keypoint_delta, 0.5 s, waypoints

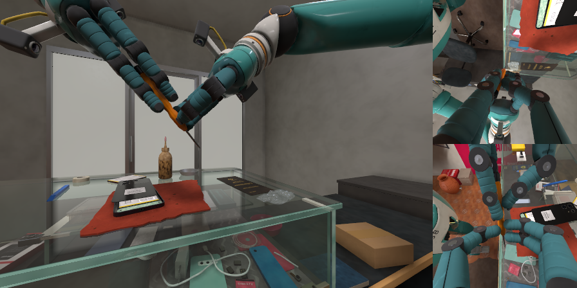R -52 -29 195, -66 70 -26, -37 -1 93, 4, tips 0 -15 131, 12 6 128, -12 7 129. L -79 -65 189, 66 74 15, -31 8 95, 0, tips 0 2 142, 12 -14 157, -12 -11 156. Base. Head -22 0. Camera 113, 0 0 100, 100 0 0

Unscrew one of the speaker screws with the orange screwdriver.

R500500501502500494498500505t500497500i500503500m500503500 L500500500500500498500500498t500496498i500510498m499504499 B500500500
